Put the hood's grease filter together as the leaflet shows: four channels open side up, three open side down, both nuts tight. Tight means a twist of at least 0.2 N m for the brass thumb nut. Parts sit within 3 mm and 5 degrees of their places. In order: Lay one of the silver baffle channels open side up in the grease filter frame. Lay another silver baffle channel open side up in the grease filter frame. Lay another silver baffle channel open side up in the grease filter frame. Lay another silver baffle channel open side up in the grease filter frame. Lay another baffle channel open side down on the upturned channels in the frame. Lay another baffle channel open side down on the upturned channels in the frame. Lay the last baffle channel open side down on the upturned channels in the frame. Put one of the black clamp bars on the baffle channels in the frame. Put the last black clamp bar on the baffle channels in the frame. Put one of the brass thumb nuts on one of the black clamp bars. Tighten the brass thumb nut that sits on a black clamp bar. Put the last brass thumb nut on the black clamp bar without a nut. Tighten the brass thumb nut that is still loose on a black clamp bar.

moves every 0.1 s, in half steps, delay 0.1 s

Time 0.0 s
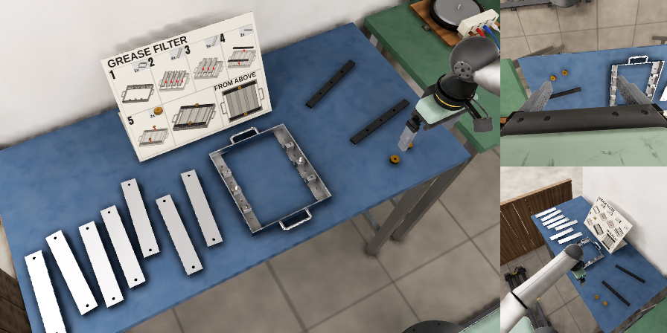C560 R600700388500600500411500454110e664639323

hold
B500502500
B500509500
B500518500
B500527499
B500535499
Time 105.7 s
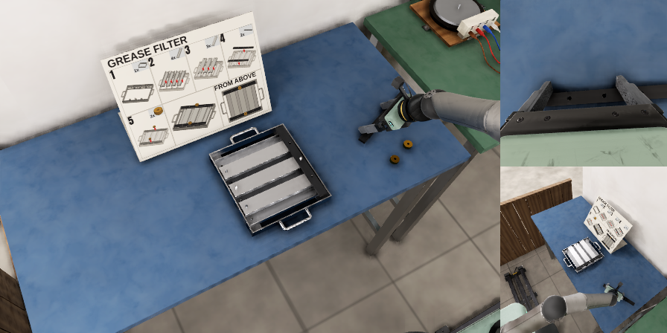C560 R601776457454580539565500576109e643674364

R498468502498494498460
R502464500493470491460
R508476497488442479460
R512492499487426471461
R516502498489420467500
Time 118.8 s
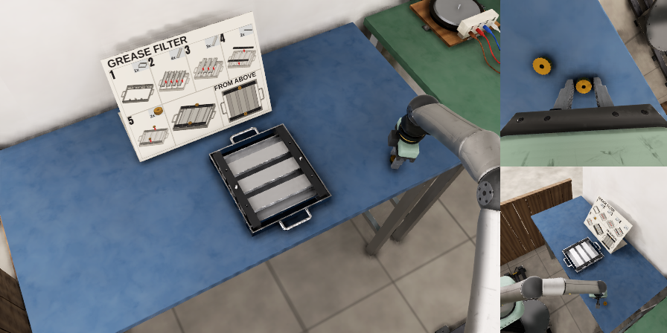C560 R613777420500600500487500401025e619675341

hold
R500498500
R500486500500498500500
R498468500500492500500
R490444499500482500500
R476430498500472500500
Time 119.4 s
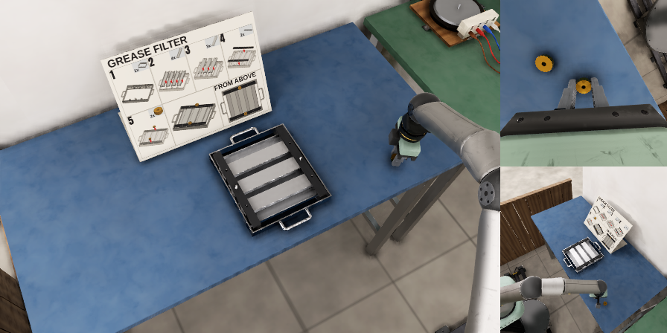C560 R613774420500600500490500400024e620674340

R443448496500466500500
R415476494500462500500
R401494494500460500500
R401500492500460500500
R399502492500462500500
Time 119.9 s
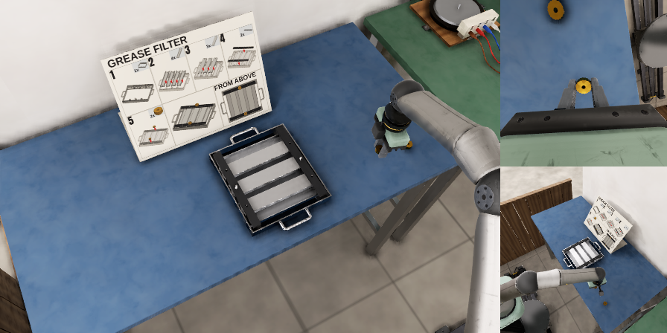C560 R596763419500600500523500403024e614670337

R399502494500462500500
R401500494500462500500
R401502492500462500500
R399502492500462502500
R401500494500462502500
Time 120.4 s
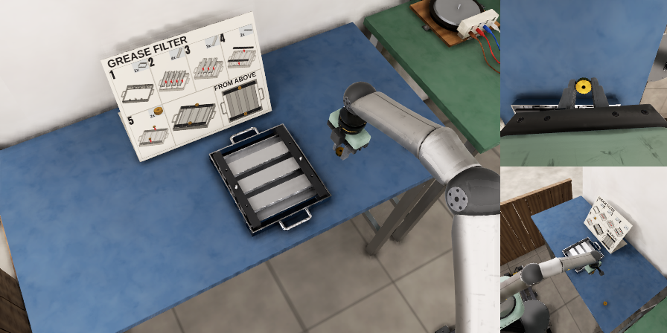C560 R568764417500600500557500418024e603674339

R415500494502466500500
R429500495502472500500
R451500497500482500500
R470500499500490500500
R486502497500494500500
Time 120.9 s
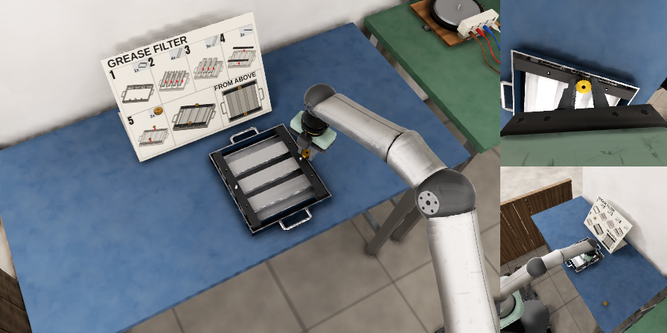C560 R547764415500600500578500437024e592680341

R492500499
hold
hold
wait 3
R500508502
R500514504
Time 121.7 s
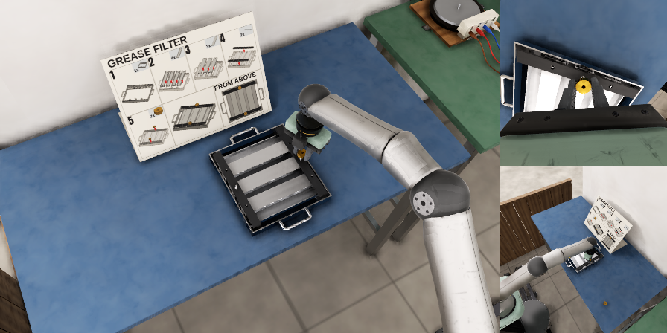C560 R544764415500600500579500439024e591680341

R500516502
R500514500
R500512500
R500510500
R500506500
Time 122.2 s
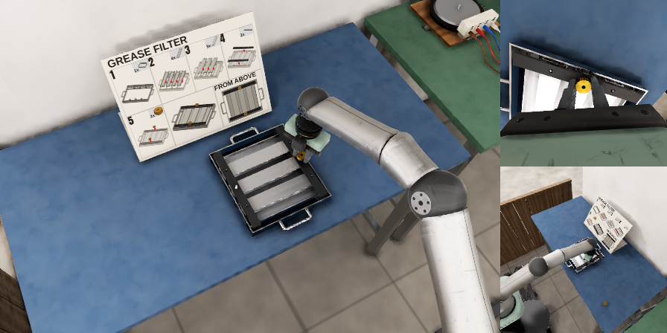C560 R544768415500600500579500439024e591682342

hold
hold
R500502500500538500500
R500502500500578500500
R500502500500598500500
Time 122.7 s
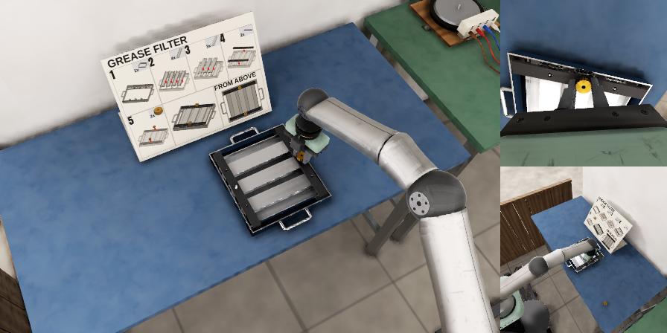C560 R545768415500600500566500425024e590682342

R500502500500606500500
R500502500500608500500
R500502502500608500500
R500502502500608500500
R500502502500608500500
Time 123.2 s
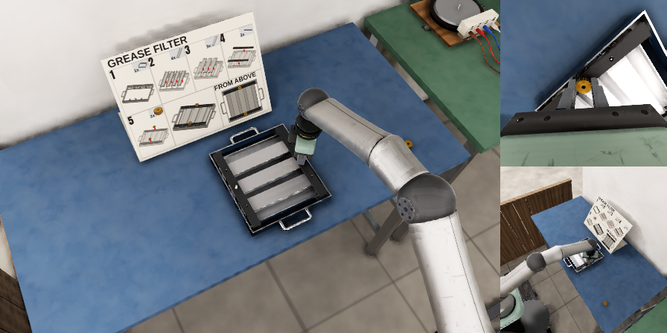C560 R545768415500600500471500404024e585681340

R500502502500608500500
R500502502500608500500
R500502502500608500500
R500502502500608500500
R500502502500610500500
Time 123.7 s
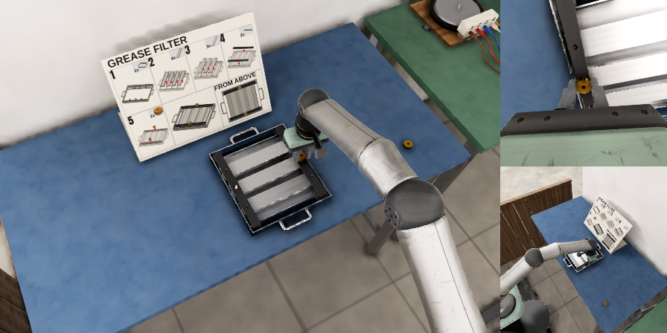C560 R544768415500600500403500475024e579680337

R502502502500608500500
R502502502500608500500
R502502502500608500500
R502502502500610500500
R502502502500610498500
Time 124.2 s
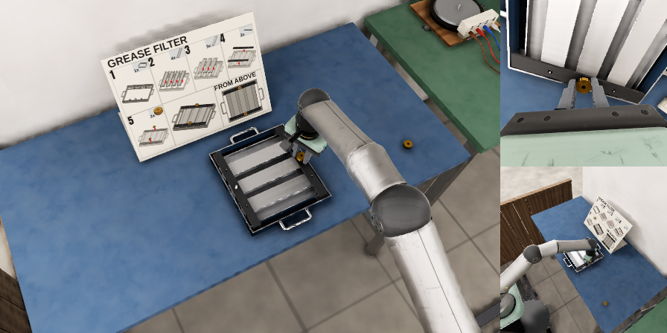C560 R544768415499600500429500571024e572681334

R502502500500608498500
R502502500500608500500
R502502500500608500500
R502502500500608498500
R502502500498608498500
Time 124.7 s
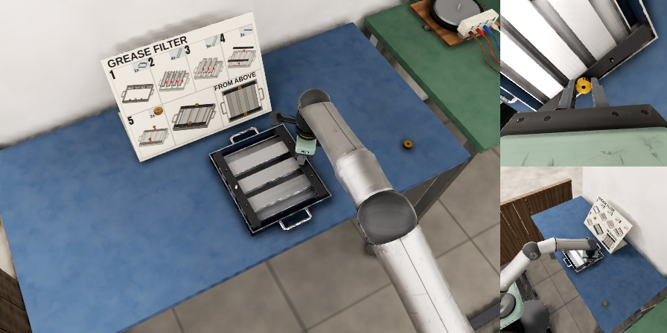C560 R544768415500600500525500597024e566682332

R502502500498604500500
R502502500500588500500
R502502500500566500515
R502502500500536500509
hold
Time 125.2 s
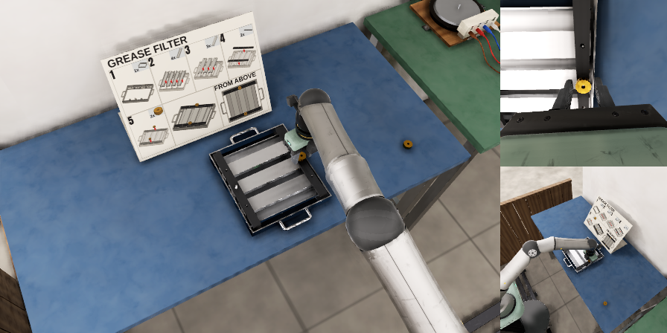C560 R545768415500600500587500550039e562685330

hold
R498500500500492500500
R498500500500460500500
R500500500500422500500
R500498500500400500500
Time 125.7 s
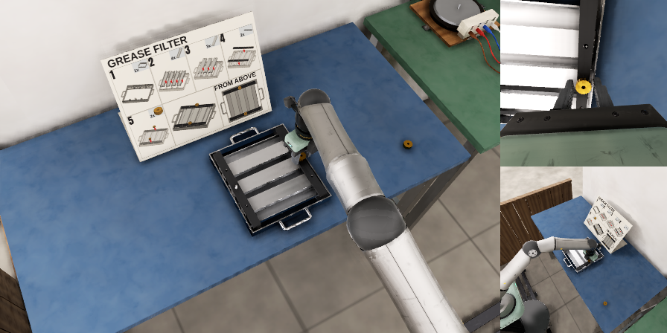C560 R544769415500600500575500566033e562685330

R502500500500392500500
R500500500500388500500
R500500500500388500500
R500500500500388500500
R500500500500388500500
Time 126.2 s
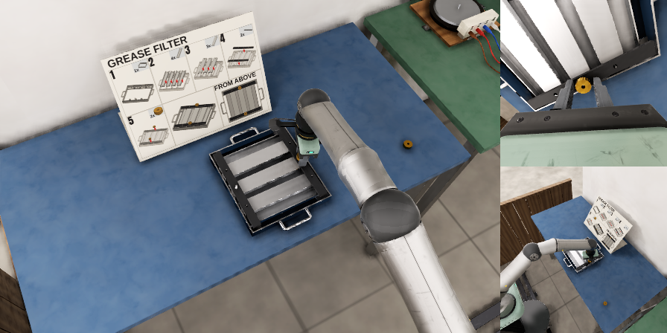C560 R544768415500600500481500598033e568682332

R500500500500388500500
R500500500500388500500
R500500500500388500500
R500500500500390500500
R500500500500390500500
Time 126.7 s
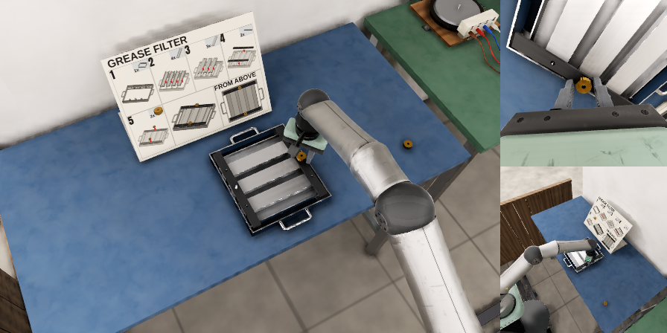C560 R544768415500600500405500531033e574681335

R500500500500388500500
R502500500500388500500
R500500500500388500500
R500500500500388500500
R500500500500388500500
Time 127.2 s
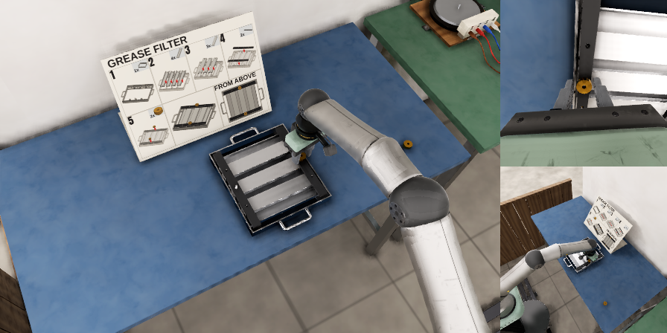C560 R544768415500600500427500431033e581680338

R500500500500388500500
R500500500500388500500
R500500500500388500500
R500500500500388500500
R500500500500388500500
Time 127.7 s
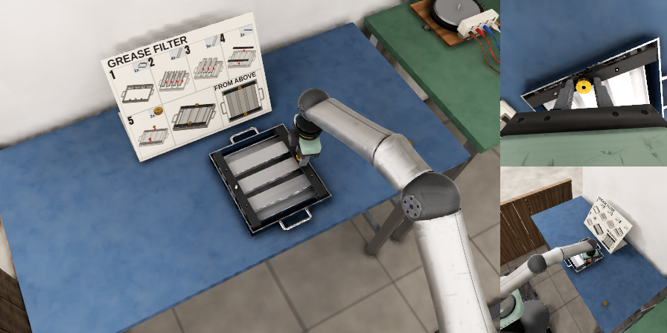C560 R545768415500600500525500403033e587681341

R500502500500388500500
R500502500500390500500
R500500500500392500500
R500498500500408500500
R500500500500432500467
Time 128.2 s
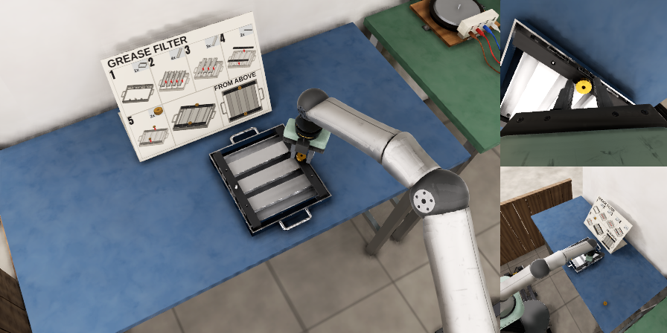C560 R545768415500600500596500473033e593684344

R500502500500464502500
hold
R500500500500500500500
R500500500500500500500
hold
hold
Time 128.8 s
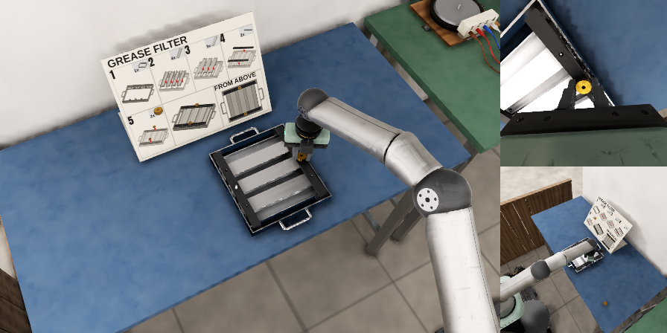C560 R544768415500600500600500496025e594684344

R500502500500540500500
R500502500500582500500
R500502500500602500500
R500502500500608500500
R500502500500612500500
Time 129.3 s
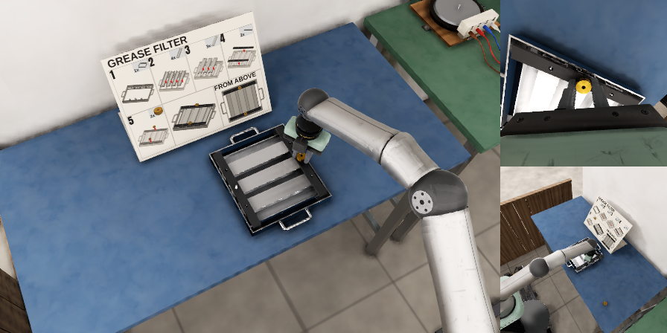C560 R545768415500600500579500439025e592683343

R500502500500612500500
R500502500500612500500
R500502500500612500500
R500502500500612500500
R500502500500612500500
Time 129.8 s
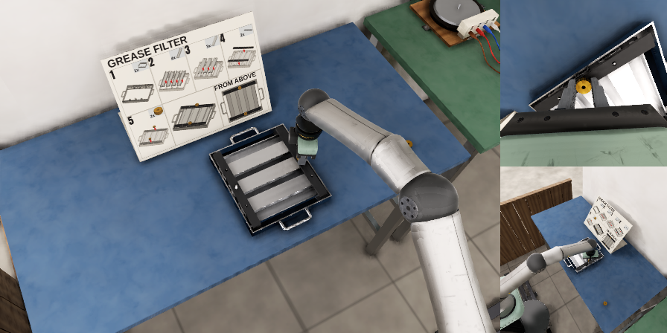C560 R545768415500600500485500401025e586681340

R500502502500612500500
R500502502500612500500
R500502502500612500500
R500502502500612500500
R500502502500612500500
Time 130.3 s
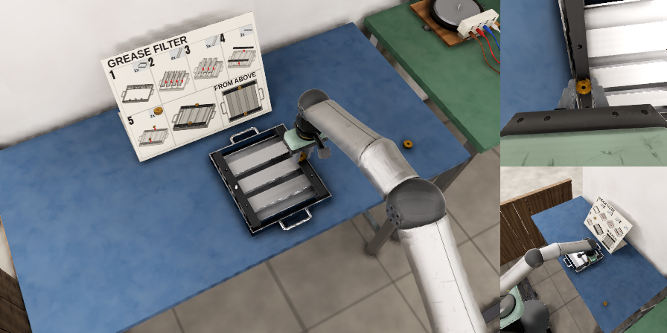C560 R544768415500600500406500466025e579680337

R500502502500612500500
R500502502500612500500
R500502502500612500500
R500502502500612500500
R502502502500612500500
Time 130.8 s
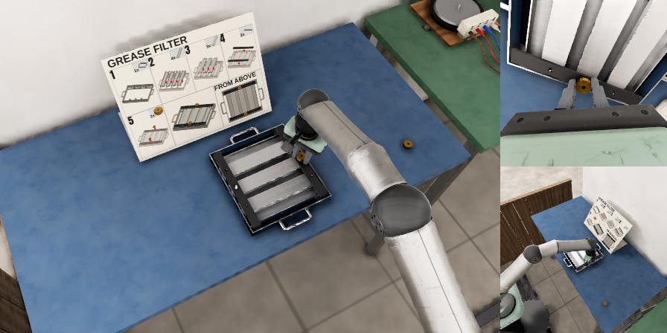C560 R544769415500600500425500566025e572681334

R502502502500612500500
R502502502500614500500
R502502502500612500500
R502502502500612500500
R502502500500612500500
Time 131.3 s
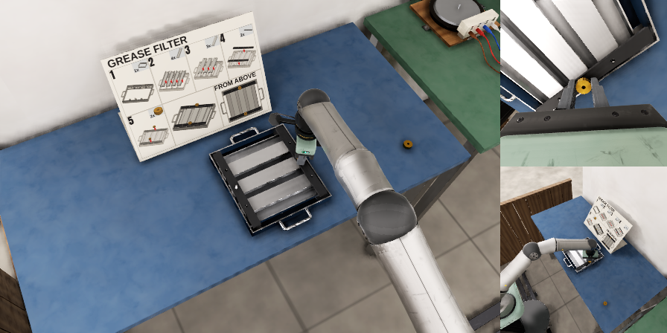C560 R544769415500600500522500598025e566683332

R502502500500608500500
R502502500500590500500
R502502500498568500515
R502502500498538500508
R500500500
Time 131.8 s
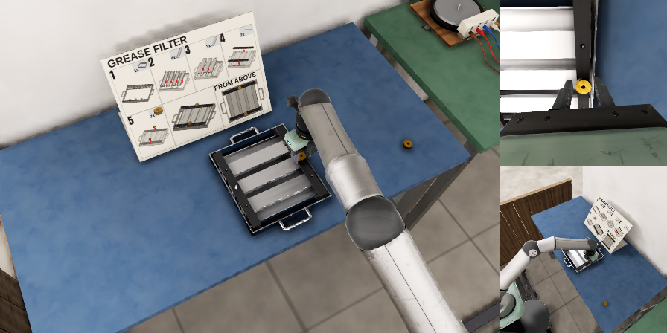C560 R545769415500600500587501550040e562685330

hold
R498500500500492500500
R500500500500460500500
R502500500502422500500
R500500500502400500500
